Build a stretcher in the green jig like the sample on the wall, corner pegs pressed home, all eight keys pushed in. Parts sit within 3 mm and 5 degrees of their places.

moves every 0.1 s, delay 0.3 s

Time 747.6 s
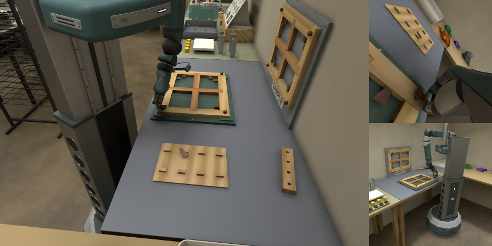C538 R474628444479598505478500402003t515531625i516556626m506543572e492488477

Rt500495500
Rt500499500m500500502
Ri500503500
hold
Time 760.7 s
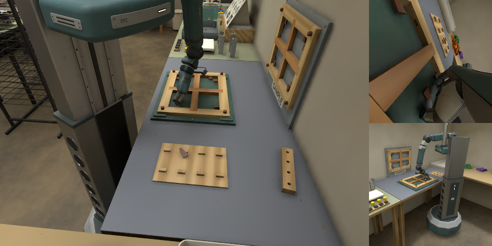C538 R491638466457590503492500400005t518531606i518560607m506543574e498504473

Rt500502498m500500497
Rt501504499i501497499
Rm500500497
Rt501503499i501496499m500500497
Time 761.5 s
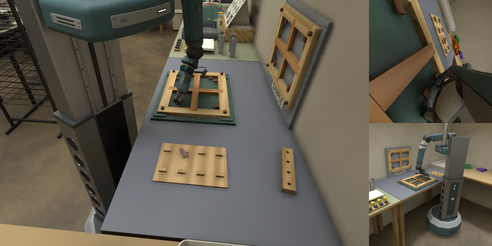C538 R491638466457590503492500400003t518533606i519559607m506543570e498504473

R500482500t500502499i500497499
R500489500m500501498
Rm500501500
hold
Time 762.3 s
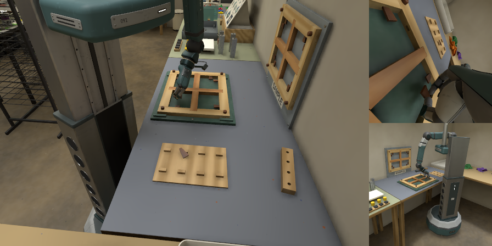C538 R491632466457590503492500400003t518533606i518558608m506544566e499497473

R493502482496502501500
R494504485497502501500
R495507490498501500500
R497509495
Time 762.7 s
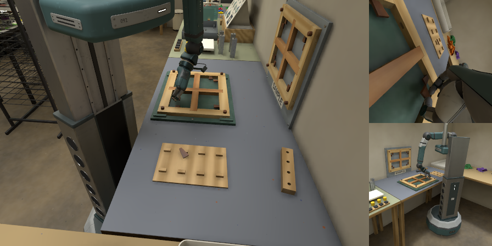C538 R489632460456590501490497401003t518533606i518558608m506544566e500498472

R498508499
R500506500
R500503500
hold
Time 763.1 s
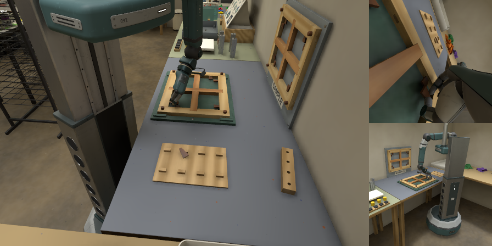C538 R487635458456590500489495401003t518533606i518558608m506544566e500501472

hold
R499499500
R498500500
R498500500500499500500
R498500500
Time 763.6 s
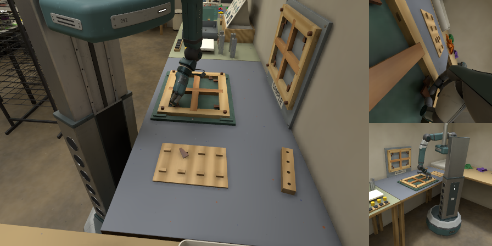C538 R487636458456590500489495401003t518533606i518558608m506544566e500502472

hold
R499500500
hold
hold
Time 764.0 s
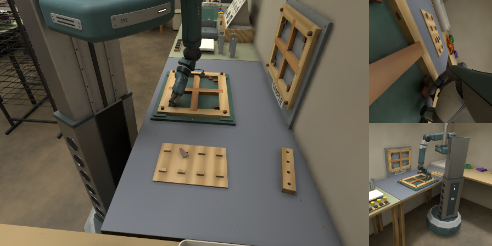C538 R486636458456590500490495401002t518534606i519558608m506544566e499502473

R501500499501500500500
R501500499502500499500
R501500500502500499500
Rt499502500i501496498m500500501
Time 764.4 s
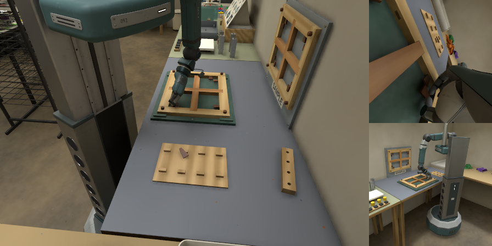C538 R486636458456590500490495401002t518534606i519558608m506544566e499502473

hold
R499500499
hold
hold
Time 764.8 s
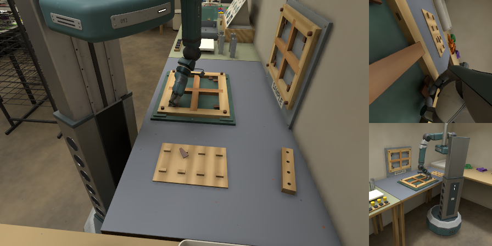C538 R487636458457590502490497401002t518534606i519558608m506544566e499501472

hold
hold
R499500500
hold
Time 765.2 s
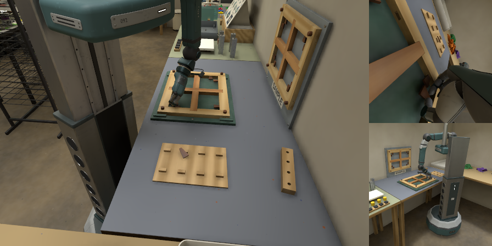C538 R486636458457590502490497401002t517533607i519557607m506544567e499501472

R499500500
R499500500500499500500t501504498
hold
R500500500500500500500
R500500500
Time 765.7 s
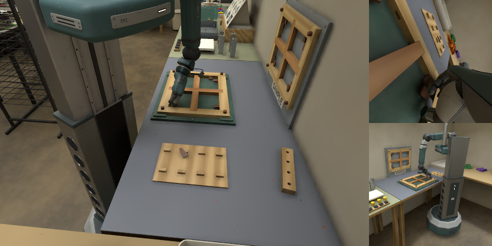C538 R486636458457590501490497401002t517533607i519557607m506544567e499501473

hold
hold
R500499500499503497500
R500499500498505494500
R500500500498506493500
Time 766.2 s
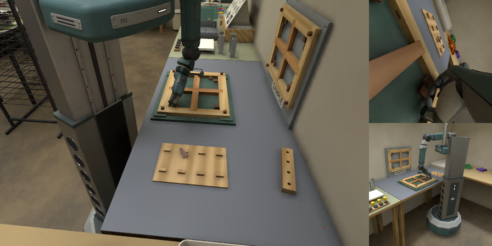C538 R486636458457590501491497400002t518533607i519557607m506544567e498501473

R500500500498506493500
hold
hold
hold
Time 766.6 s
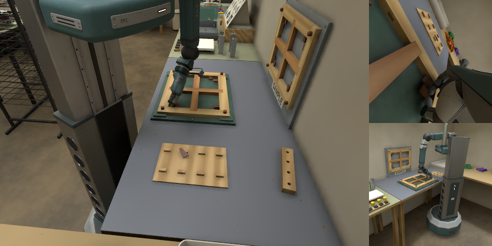C538 R486636458465594501483495402002t518533607i519557607m506544567e498500474

R499500499
hold
R498500499
Ri500498499
R498500500
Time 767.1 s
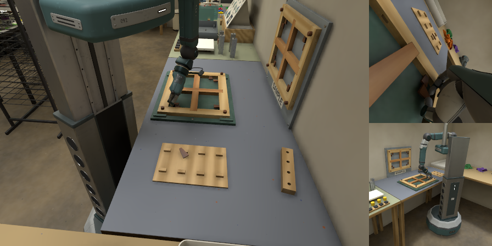C538 R486636458467594501481495402002t518533607i519557607m506544567e497500474

R498500500500499500500
hold
hold
hold
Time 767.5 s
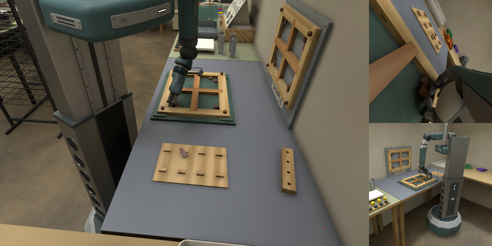C538 R485636458467594501482495402001t518534607i519557607m506544567e497500474

R501500500
R502500500500501500500
hold
R501500500
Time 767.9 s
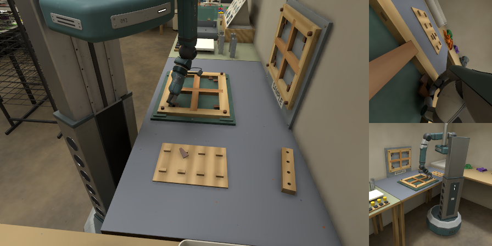C538 R485636458467594501482495402001t518534607i519557607m506544567e497500474

hold
R500500500
hold
hold
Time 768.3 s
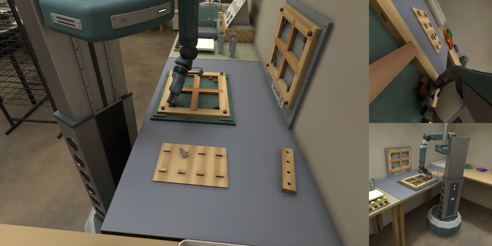C538 R486637458467594501481495402001t518534607i519557607m506544567e497500474

hold
hold
R499500500
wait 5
R499500500
hold
R499500500500499500500
R499500500
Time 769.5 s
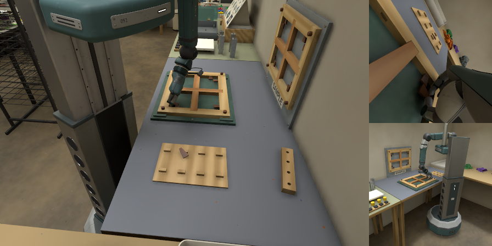C538 R486637458467594501482495402001t518534607i519557607m506544567e497500474

R499500500
hold
hold
R500499500
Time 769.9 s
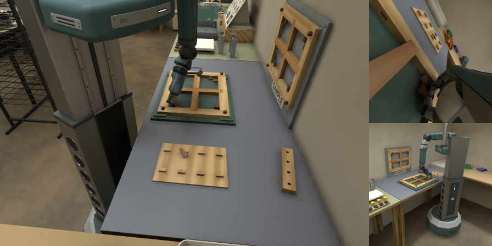C538 R485637458467594501482495402001t518535606i519557607m506544567e496500474

R501498502
R503497505501500500500
R505497509
R505499512502498500500
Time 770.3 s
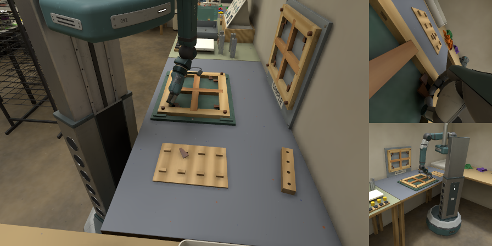C538 R485636458467594501482495402001t518535606i519557607m506544567e496500474

R505502514503497500500
R504503513503497500500
R503504510503497500500
R502504506
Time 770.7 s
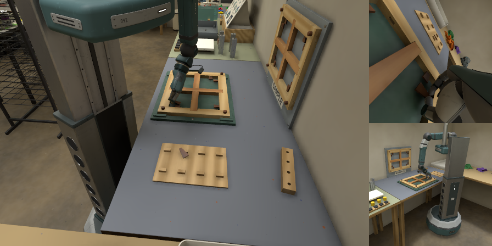C538 R488636463467594503485498401000t518535606i519556607m506544567e496499475

R501504502i500498500
R500502500500500500500
hold
Ri500498499
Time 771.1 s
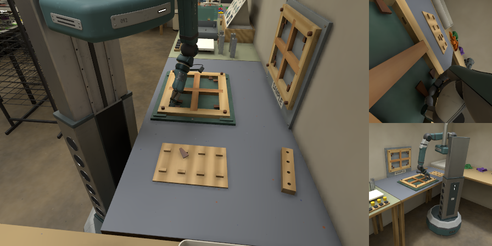C538 R488638466467594505487500401000t518536606i519556607m506544567e495501475

R500500500t500502500
Rt500501500
Ri500499500
Rt500499499i500501500
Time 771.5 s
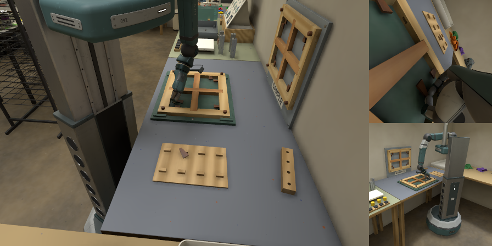C538 R488638466467594505487500401000t518536606i519555607m506544567e495501475

Rt500496500i500504500
Rt500494500i499506500
Rt499490501i498512500m500500502
Rm500501504
